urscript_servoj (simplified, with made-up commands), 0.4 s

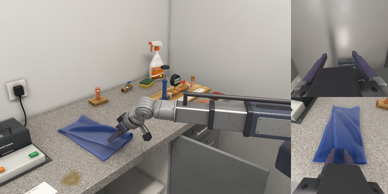R joints 60 87 86 -19 -52 29, 354 -826 959, 8 -67 -74, -99 -13 1, 26. L joints 0 158 185 0 -90 0, 793 169 898, 0 0 -100, 0 -100 0, 80. Torso joints 647. Camera 892 -151 1513, -67 -62 -40, -68 73 -1
right: servoj([1.0501, 0.087, 0.086, -0.3398, -0.9046, 0.5081])
right: rq_move(172)
left: servoj([-0.0004, 0.158, 0.185, -0.0005, -1.5713, 0.0000])
left: rq_move(0)
set_torso([0.647])

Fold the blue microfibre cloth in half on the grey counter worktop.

right: servoj([1.0751, 0.095, 0.094, -0.1546, -1.0293, 0.3126])
